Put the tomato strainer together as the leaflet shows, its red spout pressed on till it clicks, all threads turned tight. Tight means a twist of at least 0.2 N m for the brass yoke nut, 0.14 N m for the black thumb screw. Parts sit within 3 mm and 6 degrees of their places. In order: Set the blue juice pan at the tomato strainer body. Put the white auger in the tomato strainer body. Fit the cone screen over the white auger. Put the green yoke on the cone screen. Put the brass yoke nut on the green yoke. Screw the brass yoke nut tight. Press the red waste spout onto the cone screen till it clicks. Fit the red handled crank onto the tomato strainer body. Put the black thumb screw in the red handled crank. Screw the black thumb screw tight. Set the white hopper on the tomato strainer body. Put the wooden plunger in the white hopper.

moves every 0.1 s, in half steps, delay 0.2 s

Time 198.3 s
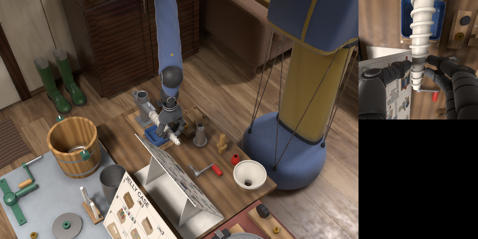C549 R480866545497600502580501560029t500474676i515527678m485523677e480735643

R491496518
R477496535
R472496544
R472496544
R470496545
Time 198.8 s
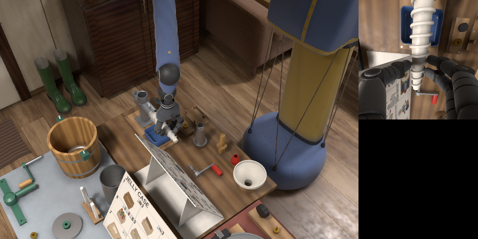C549 R476866551497600502580501560029t500474676i515527678m485523677e478735649

R472496544e486496536
R472496544e487496535
R473496542e488498533
R477496535e489498531
R484498528e493502522
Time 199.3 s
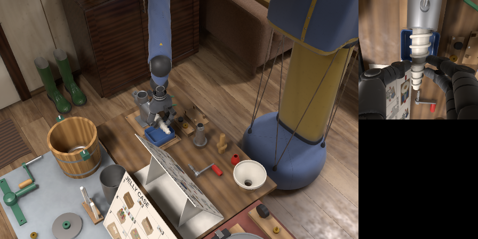C549 R467866563497600502580501560029t500474676i515527678m485523677e473733660

R487498520e495504516
R491498513e496506509
R497498508e499504502
Re501502498
hold
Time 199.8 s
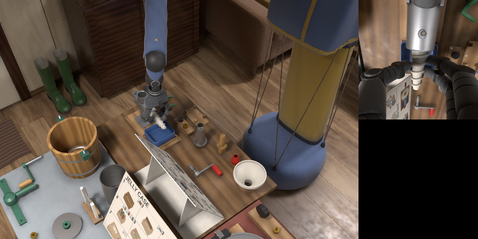C549 R464866568497600502580501560029t500474676i515527678m485524677e472733665

hold
R503498499500500500500t500515495i500487496m500488496
Rt500501500i500499500m500499500
Rt500499500i500501500m500501500
Rt500497500i500502500m500502500
Rt500497500i500503500m500503500
Rt500492500i500508500m500510500
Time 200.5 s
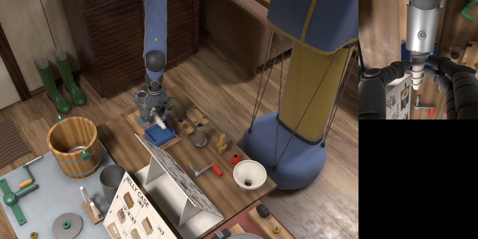C549 R464866568497600502580501560034t500471676i515530678m485526678e472733665

R503498499t500491500i500509500m500511500
Ri500505500
hold
Rm500501500
hold
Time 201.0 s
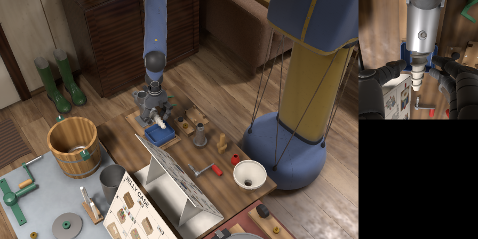C549 R464866568497600502580501560054t500461676i515538678m485537678e472733665

hold
R504466501497502501500t500496500i500504500m500504500
R509438501497508501500
R517438504493520500500i500503500
R524458506488530500500
R528478509487538498500e488506552
R527490506485542497500
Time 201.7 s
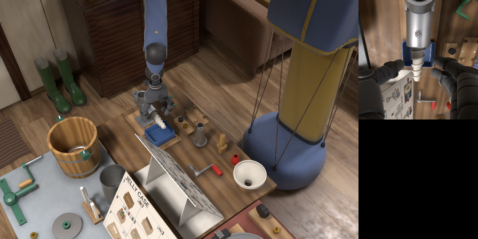C549 R466856569497600498586504551061t500458676i515541678m485541678e470729673

R526496505483544496500
R524498506482546495500
R524498506483544493500
R526500505481544492500
R526500505482544491500
